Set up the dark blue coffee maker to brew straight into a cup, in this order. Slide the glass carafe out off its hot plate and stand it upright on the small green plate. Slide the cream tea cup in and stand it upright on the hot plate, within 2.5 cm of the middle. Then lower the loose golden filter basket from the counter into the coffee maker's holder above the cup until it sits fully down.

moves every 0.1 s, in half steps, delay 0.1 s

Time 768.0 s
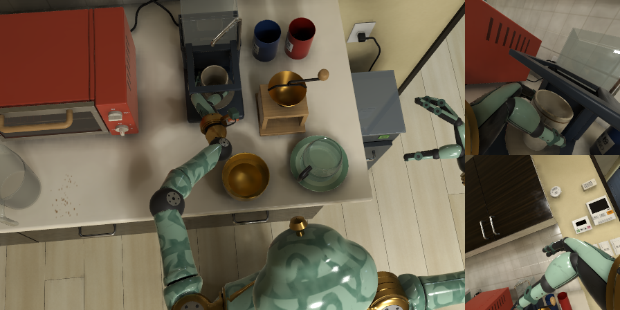C573 R587717333406522528518461590081t513490603i518589604m503590605e639763271 L498809398539534586591500458068t513503605i517421607m503424605e475773310

Li500497499
hold
L495498487t500498501
L486496470500498500500i500496499
L477494456
L473490445500500500500t500499500i500498500m500497500
L473488439497506503500t500502500i500498500m500491500
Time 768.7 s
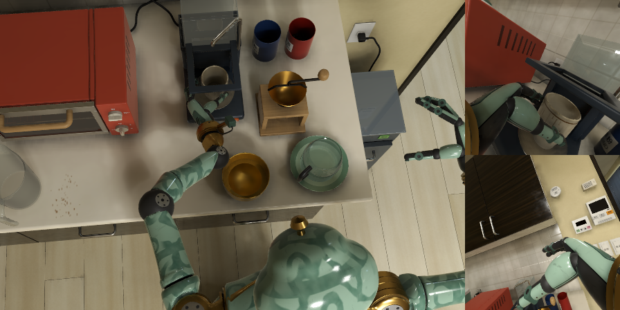C573 R588717333406522528518461590081t513490603i518589604m503590605e639763271 L494807390539534586591500459068t513501606i517419607m503423605e466770307

L474486437494516508500t500504499
L480486440493524512500i500498499
L484488444492530514500t500503499i500497499e442480457
L488488450492532514500
L492490451494532515500t500502500
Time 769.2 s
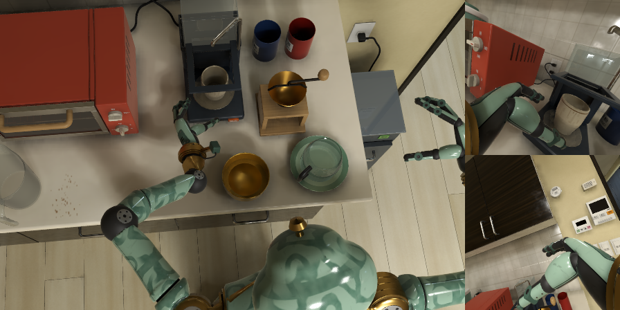C573 R587717333406522528518461590081t513490603i518589604m503590605e639763271 L490804374552544573579506439076t513505605i517419607m503415605e450763296

L494490452495532517500
L498488454495532517500
L501488455496532516500
L504488454496532516500
L508486454498534516500
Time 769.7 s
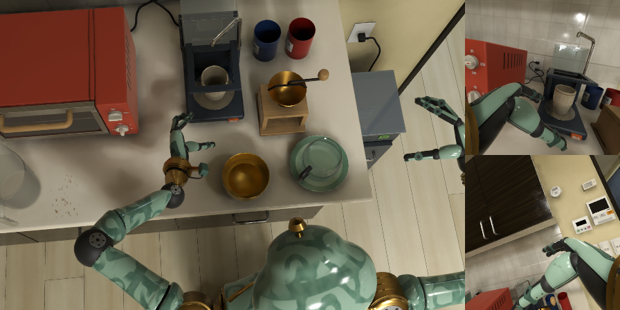C573 R587717333406522528518461590081t513490603i518589604m503590605e639763271 L490802362563555555558513420077t513507604i517418606m503415605e442758286

L513486453498534516500
L515486454499532517500
L517486455500532515500
L518488456500532515500
L518490456502532516500
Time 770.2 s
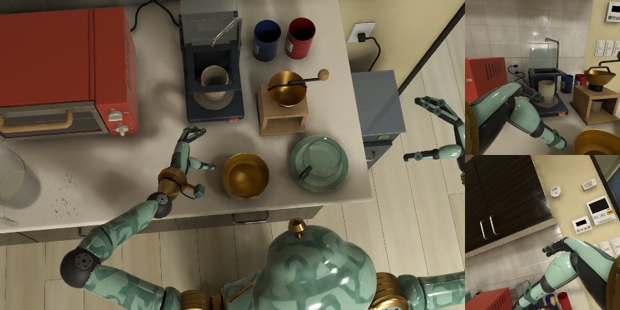C573 R587717333406522528518461590081t513490603i518589604m503590605e639763271 L495798349567566534528520406077t513507604i517418606m503415605e438753276

L521494455502532516500
L523498455502532516500
L525500456502532516500
L525502454503534514500
L525506454505534515500
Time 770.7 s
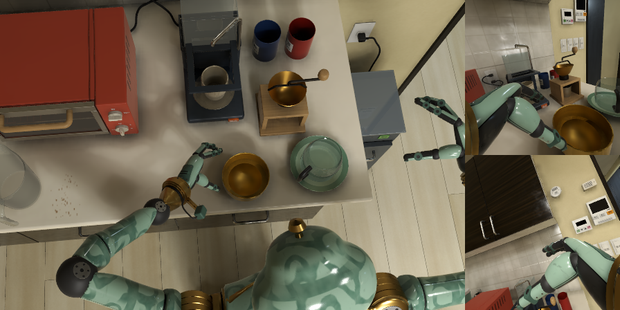C573 R587717333406522528518461590081t513490603i518589604m503590605e639763271 L501798337563576515495524403077t513507604i517418606m503415605e438747272

L527510455505532515500
L526510459504530512500
L523508464504528510500
L517506475504520506500
L505504487501508503500
